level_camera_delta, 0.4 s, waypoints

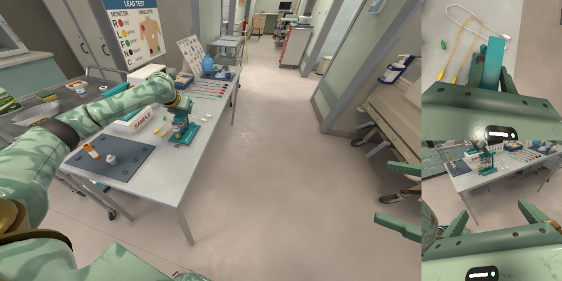R 318 237 114, -61 45 66, 66 -17 73, 110. L -118 348 549, 18 77 61, 95 1 -30, 35. Base. Camera 494, 0 70 71, 100 0 0

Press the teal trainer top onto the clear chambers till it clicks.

R500500500 L490501503500500500465 B500500500
